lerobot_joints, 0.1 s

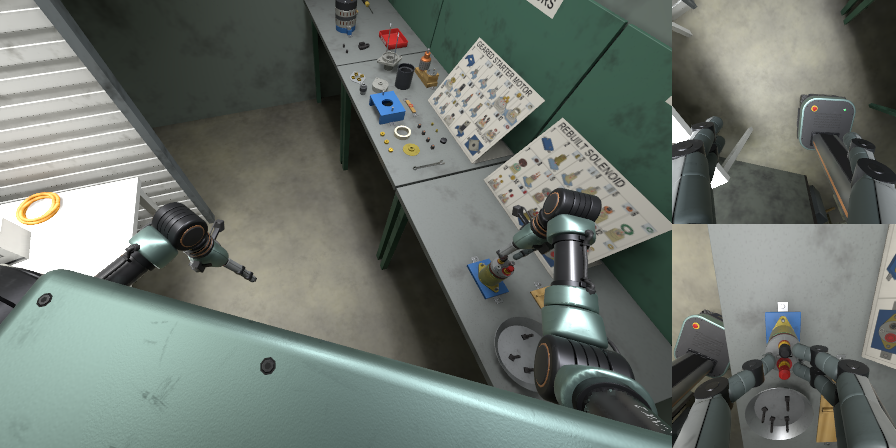R joints 23 17 72 14 -95 52, 537 -369 960, 2 -2 -100, 54 -84 3, 18, tips 0 -18 145, 12 17 146, -12 17 146. L joints -27 45 123 39 -88 113, 293 359 980, 0 0 -100, 0 -100 0, 126, tips 0 75 145, 12 -74 147, -12 -74 147. Torso joints 915. Base. Camera 118 17 1660, 49 12 -86, 25 -97 0
{"right_j1.pos": 22.7, "right_j2.pos": 16.5, "right_j3.pos": 72.4, "right_j4.pos": 14.2, "right_j5.pos": -94.6, "right_j6.pos": 52.3, "right_grip.pos": 14, "right_thumb_x.pos": 0.0, "right_thumb_y.pos": -18.2, "right_thumb_z.pos": 144.9, "right_index_x.pos": 11.5, "right_index_y.pos": 16.9, "right_index_z.pos": 146.2, "right_middle_x.pos": -11.5, "right_middle_y.pos": 16.9, "right_middle_z.pos": 146.3, "left_j1.pos": -26.9, "left_j2.pos": 44.6, "left_j3.pos": 123.4, "left_j4.pos": 38.6, "left_j5.pos": -88.3, "left_j6.pos": 112.8, "left_grip.pos": 100, "left_thumb_x.pos": 0.0, "left_thumb_y.pos": 75.1, "left_thumb_z.pos": 145.4, "left_index_x.pos": 11.5, "left_index_y.pos": -74.1, "left_index_z.pos": 146.5, "left_middle_x.pos": -11.5, "left_middle_y.pos": -74.1, "left_middle_z.pos": 146.5, "t1.pos": 914.6, "forward.pos": 0.0, "left.pos": 0.0, "turn_left.pos": 0.0}

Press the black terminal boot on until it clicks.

{"right_j1.pos": 22.6, "right_j2.pos": 16.4, "right_j3.pos": 72.4, "right_j4.pos": 14.0, "right_j5.pos": -94.5, "right_j6.pos": 52.4, "right_grip.pos": 16, "right_thumb_x.pos": 0.0, "right_thumb_y.pos": -18.9, "right_thumb_z.pos": 144.9, "right_index_x.pos": 11.5, "right_index_y.pos": 18.2, "right_index_z.pos": 146.3, "right_middle_x.pos": -11.5, "right_middle_y.pos": 17.6, "right_middle_z.pos": 146.3, "left_j1.pos": -26.9, "left_j2.pos": 44.6, "left_j3.pos": 123.4, "left_j4.pos": 38.6, "left_j5.pos": -88.2, "left_j6.pos": 112.9, "left_grip.pos": 100, "left_thumb_x.pos": 0.0, "left_thumb_y.pos": 75.2, "left_thumb_z.pos": 145.4, "left_index_x.pos": 11.5, "left_index_y.pos": -74.1, "left_index_z.pos": 146.5, "left_middle_x.pos": -11.5, "left_middle_y.pos": -74.1, "left_middle_z.pos": 146.5, "t1.pos": 914.6, "forward.pos": -0.1, "left.pos": 0.0, "turn_left.pos": 0.0}
